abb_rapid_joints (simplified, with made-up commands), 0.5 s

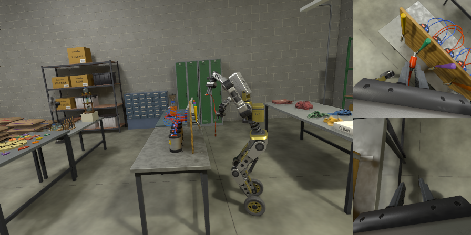R joints 117 63 -126 135 -112 93 -50, 364 -322 902, 25 -43 -87, -87 -50 0, 36. L joints 152 12 -108 73 -62 114 -81, 407 112 1278, 32 38 -87, 76 -65 0, 15. Torso joints 352. Base. Camera 6 2178 1500, 34 -92 -21, -94 -33 -7
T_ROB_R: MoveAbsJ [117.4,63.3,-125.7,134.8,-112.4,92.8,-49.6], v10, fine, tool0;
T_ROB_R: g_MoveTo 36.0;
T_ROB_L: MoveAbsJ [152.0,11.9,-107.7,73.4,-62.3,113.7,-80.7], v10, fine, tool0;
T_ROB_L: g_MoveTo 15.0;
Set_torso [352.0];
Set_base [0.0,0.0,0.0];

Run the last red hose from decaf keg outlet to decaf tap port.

T_ROB_R: MoveAbsJ [117.4,63.2,-125.7,134.7,-112.4,92.8,-49.6], v150, fine, tool0;
T_ROB_L: MoveAbsJ [152.1,12.1,-107.6,73.8,-62.3,113.7,-80.4], v300, fine, tool0;
T_ROB_L: g_MoveTo 0.1;
Set_base [-67.8,-5.2,9.2];
